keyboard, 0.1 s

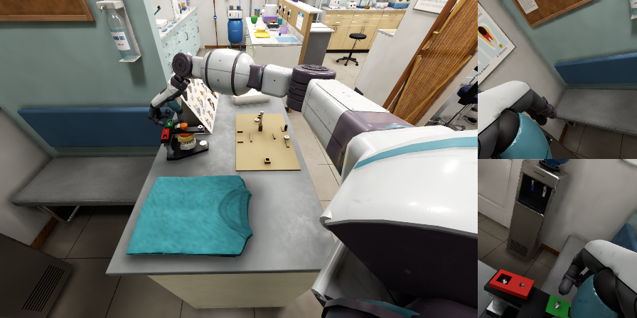R -301 457 655, 2 99 -14, -100 1 -7, 20, tips 24 30 133, 25 86 136, 9 54 89. L -563 104 208, 0 100 0, 73 1 -68, 119, tips 22 14 152, 30 -130 154, 6 -130 154. Base. Head -47 45. Camera 571, 0 71 70, 100 0 0

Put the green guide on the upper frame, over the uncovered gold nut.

R> middle 0 0 1
